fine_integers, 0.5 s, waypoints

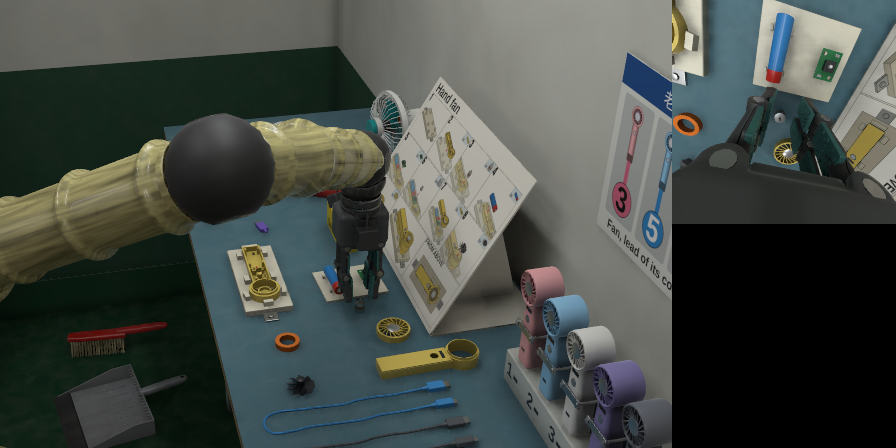R 708 -379 43, 0 0 -100, 92 -39 0, 30. Base. Camera -120 -1375 929, 53 68 -51, 79 -61 2
70839,-37949,4345,26162,17340,-33,3016,0,0,0

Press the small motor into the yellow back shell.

70778,-37869,3008,26152,17346,2,3013,-6,0,-3
